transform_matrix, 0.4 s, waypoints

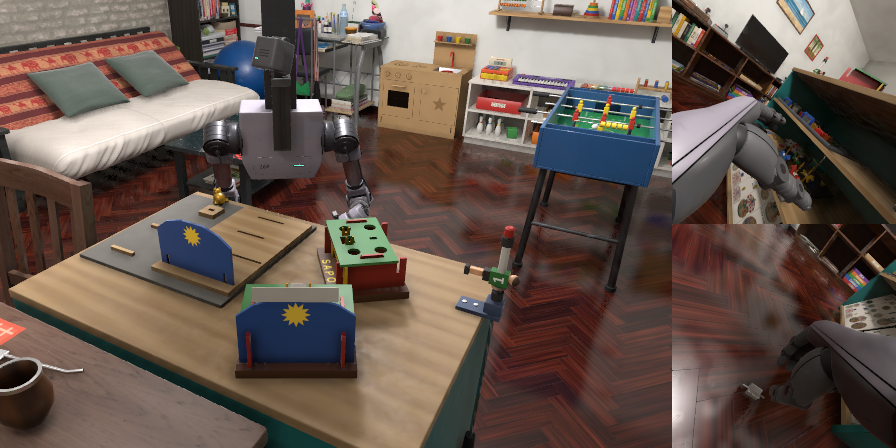R 150 -169 119, 0 1 -100, 47 88 1, 30, tips 15 24 125, 22 69 125, 5 69 125, -11 40 66, -27 38 59. L 431 186 566, 83 -52 -18, -55 -81 -21, 96, tips 15 12 123, 26 -105 124, 5 -106 125, -16 -106 122, -40 -102 103. Base. Camera 1867 -35 1443, -88 11 -46, 12 99 2
right matrix: -0.881 0.474 -0.004 0.150 0.474 0.881 0.008 -0.169 0.007 0.005 -1.000 0.119; gripper: 0.030; thumb: 0.015 0.024 0.125; index: 0.022 0.069 0.125; middle: 0.005 0.069 0.125; ring: -0.011 0.040 0.066; little: -0.027 0.038 0.059
left matrix: 0.038 -0.550 0.835 0.431 -0.275 -0.809 -0.520 0.186 0.961 -0.209 -0.182 0.566; gripper: 0.096; thumb: 0.015 0.012 0.123; index: 0.026 -0.105 0.124; middle: 0.005 -0.106 0.125; ring: -0.016 -0.106 0.122; little: -0.040 -0.102 0.103
base: 0.000 0.000 0.000

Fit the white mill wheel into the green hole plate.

right matrix: -0.866 0.500 0.000 0.148 0.500 0.866 0.002 -0.169 0.001 0.001 -1.000 0.014; ring: -0.011 0.040 0.065
left matrix: 0.038 -0.550 0.834 0.431 -0.274 -0.809 -0.520 0.186 0.961 -0.209 -0.181 0.566
